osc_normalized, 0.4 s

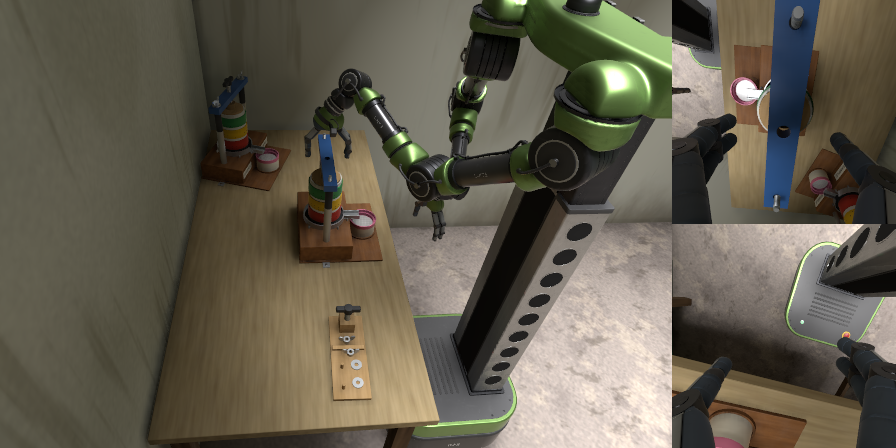R 121 -251 74, 0 0 -100, -38 93 0, 115, tips 0 -67 145, 12 65 147, -12 65 147. L 478 -295 347, -2 0 -100, 100 0 -2, 102, tips 0 60 146, 12 -59 147, -12 -59 147. Base. Camera 612 874 1135, -11 -73 -68, -99 10 6

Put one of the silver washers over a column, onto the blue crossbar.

[0.000, 0.000, 0.000, 0.000, 0.000, 0.000, -0.83, 0.000, 0.000, 0.000, 0.000, 0.000, 0.000, 0.000, 0.000, 0.000, -0.017, 0.532, 0.029, 0.013, -0.009, 0.094, -0.05, 0.000, -0.095, -0.029, 0.000, 0.095, -0.032, 0.000, 0.094, -0.029, 0.000, 0.000, 0.000]
